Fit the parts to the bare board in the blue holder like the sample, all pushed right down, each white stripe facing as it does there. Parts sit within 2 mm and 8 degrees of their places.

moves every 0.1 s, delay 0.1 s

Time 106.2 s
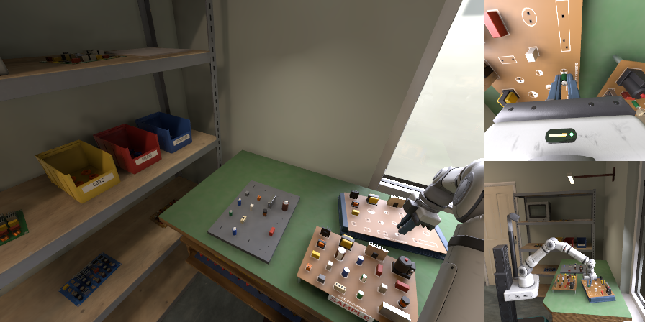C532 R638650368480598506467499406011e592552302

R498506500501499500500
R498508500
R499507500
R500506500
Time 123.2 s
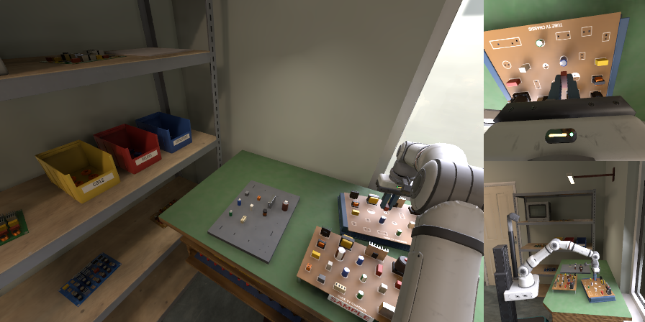C532 R640642388499600499406499535011e588561314

R551512507
R536515505500499499500
R519518502
R507514501
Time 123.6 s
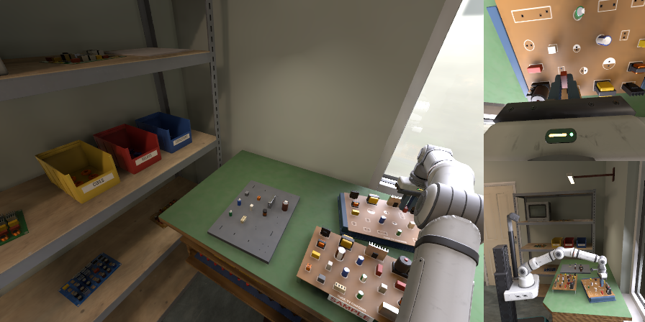C532 R655648390500600499406500533011e597574318

R501506500
R500501500
hold
hold
R499503500
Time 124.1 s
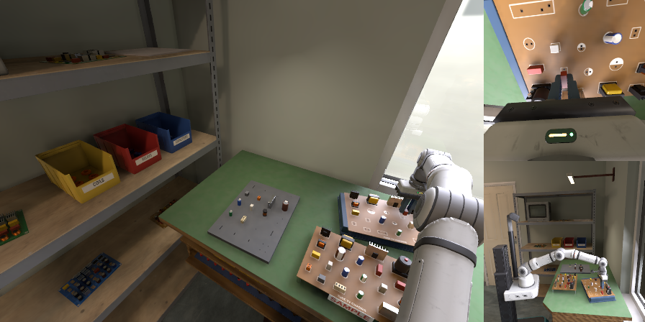C532 R656650390500600499406500533011e598577319

R499506500501499501500
R500507500
R501506500
R500506500
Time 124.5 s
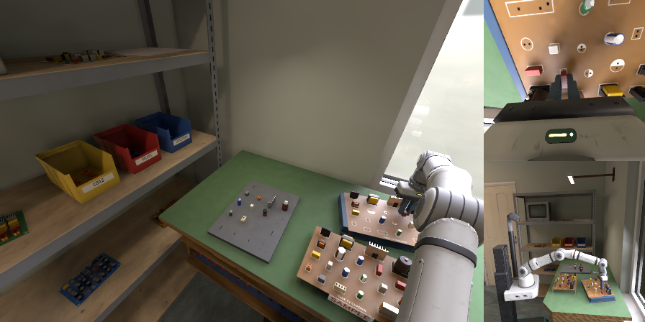C532 R656652390499600500405499532011e599577319

R500506500
hold
R500502499
hold
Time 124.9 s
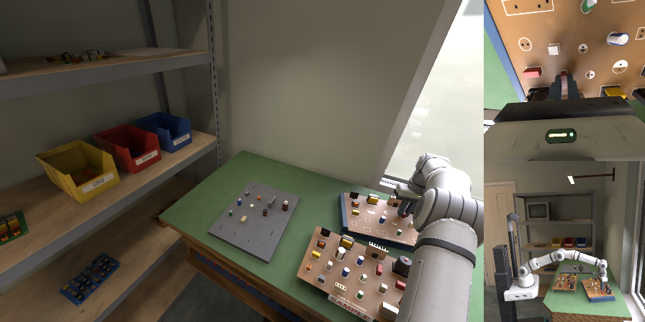C532 R656654390499600500405499532011e599578319

hold
R500502500500500500521
hold
hold
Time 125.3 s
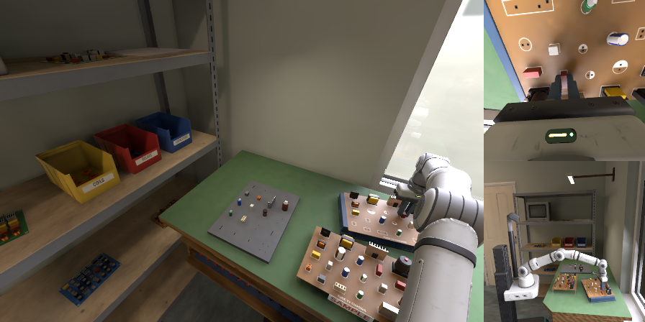C532 R656654390500600500405499532014e599577319

hold
hold
hold
R500498500
R499490500
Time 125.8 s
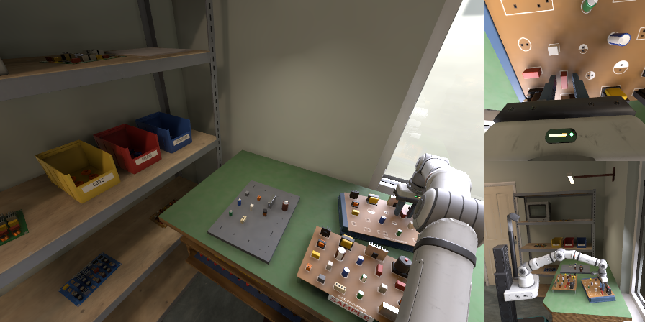C532 R656655390499600500405499532032e599578319

R496480500
R482472502
R466471504500501500500
R450475506499502500500
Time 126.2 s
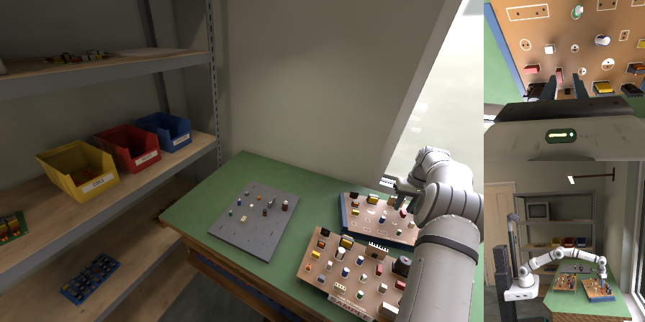C532 R649645391500600501406499533032e594570317

R443482507499502500500
R439488508500502500500
R438490508500502500500
R437492507500502500500
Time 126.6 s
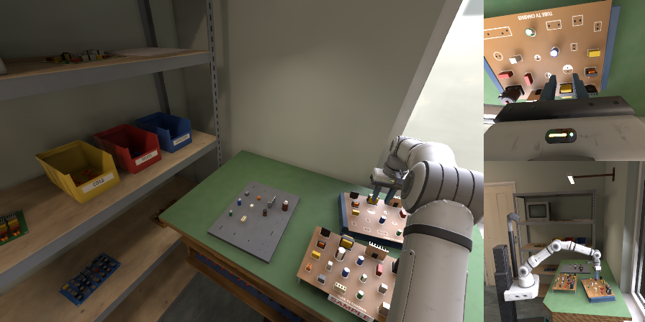C532 R624639395500600500407500536032e580557316

R437494508500502500500
R438496508500502501500
R438497508500503501500
R438498508
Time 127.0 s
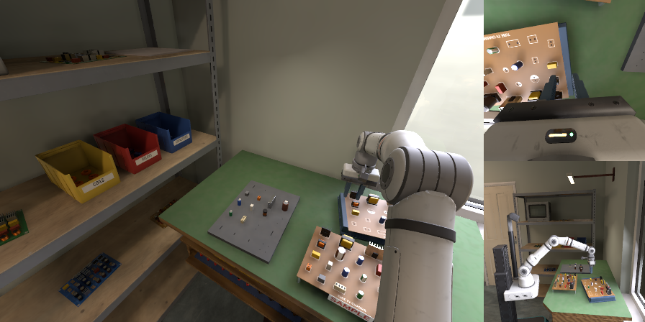C532 R598637398500600500408500539032e567550315

R437497508500502500500
R437498508500503500500
R437498508500503501500
R437499508500502501500
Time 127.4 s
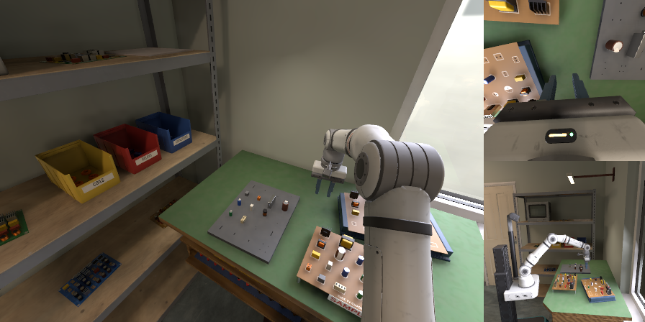C532 R571636402500600500409500542032e555547316

R438500507500502500500
R438500507500503500500
R438501508
R437502509500502501500
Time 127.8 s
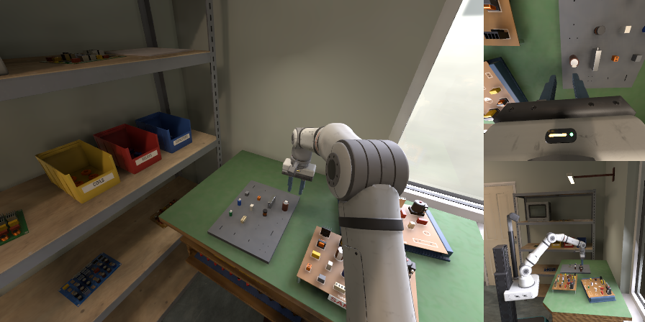C532 R548636405501600500411501545032e546548317

R437503508500503501500
R438505507
R438508508500502500500
R439511509500502500500
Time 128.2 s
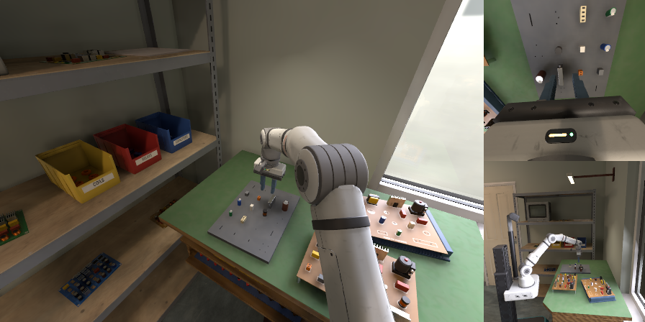C532 R522638409500600500412501548032e534552320

R442515507
R453520505500501501500
R465524504
R481523503
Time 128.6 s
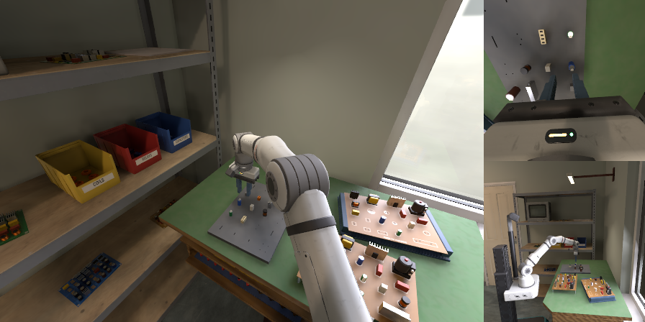C532 R499647413501600499413501550032e521562326

R493519502
R499510500
hold
hold
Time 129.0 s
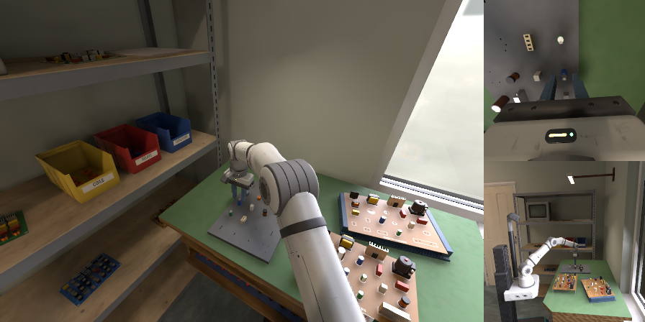C532 R497652413500600499413500550032e519565327

hold
R501506500
R501511500
R501514500
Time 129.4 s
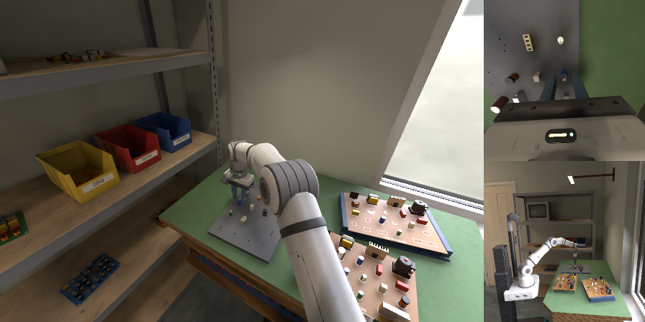C532 R497653413500600500413500550032e519565328

R500512501
R500510500
R500508500
R500505500
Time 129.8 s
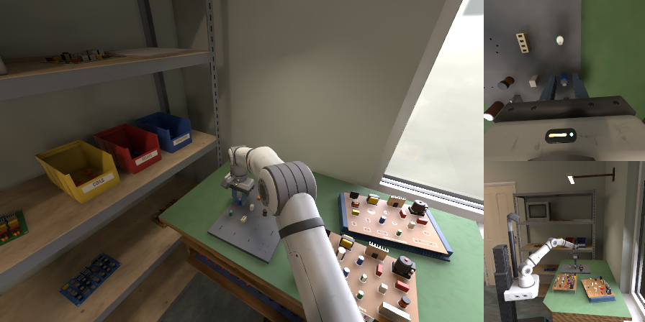C532 R497658413500600500413500550032e519567329

R500502500
hold
hold
R500500500500500500468
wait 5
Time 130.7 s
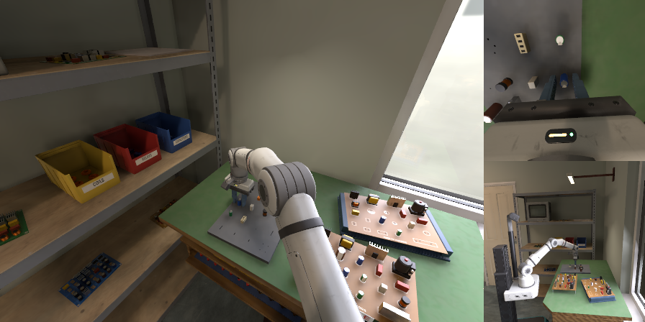C532 R497659413500600500413500550032e519567329

hold
hold
hold
hold
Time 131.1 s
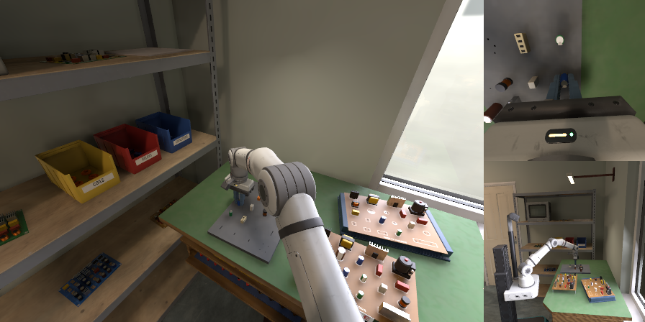C532 R497659413500600500413500550014e519567329

R500498499
R500488499
R503478499
R519472498500496500500
R539473496500490499500
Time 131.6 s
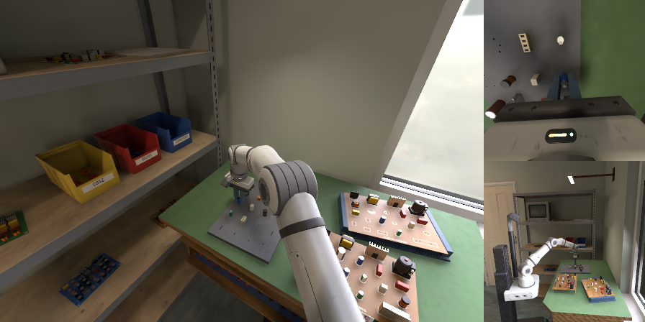C532 R498653413500600500413500549014e521563327

R556480494500485500500
R563487492500482500500
R566491492500479500500
R567492492500478499500
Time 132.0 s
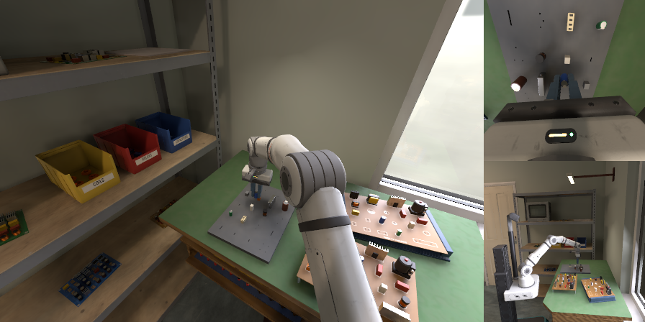C532 R518646411500600500405500532014e530556324

R567494493500476499500
R566495493500475499500
R566496492500474499500
R567495492500474500500
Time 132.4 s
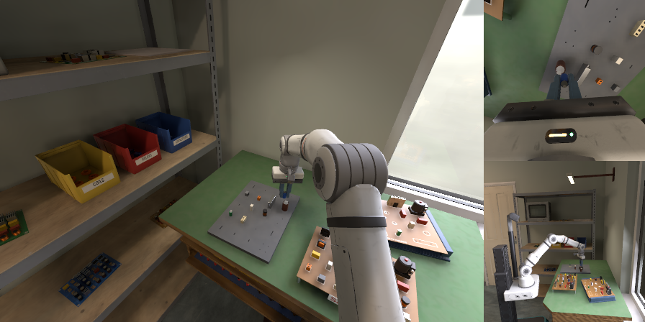C532 R546644407500600500400500498014e543551320

R567496492500473500500
R567496492500473499500
R566497492500473499500
R567497492500473499500
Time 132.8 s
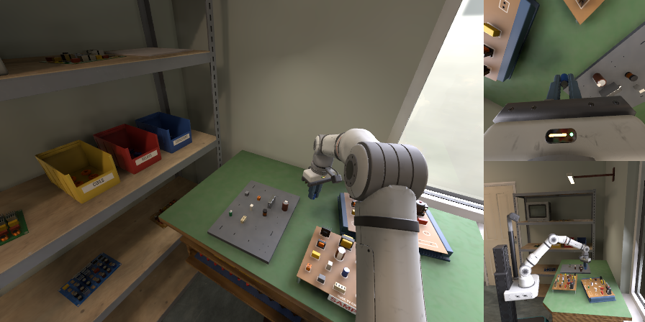C532 R574642403500600500408500461014e556550318

R567498493500473499500
R567498493500474499500
R566500492500476500500
R566502492500477500500
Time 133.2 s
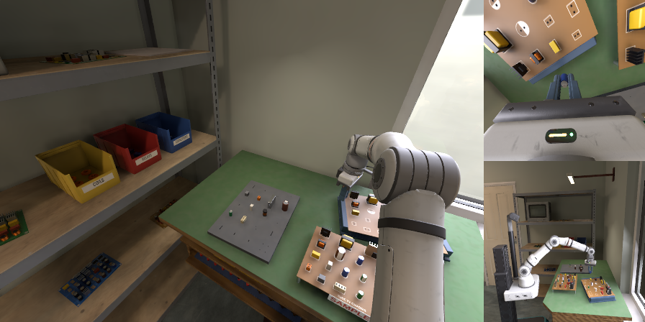C532 R602641400500600500430500429014e569553317

R566503492500478499500
R565505493500479499500
R558510494500483500500
R547514495500487500500
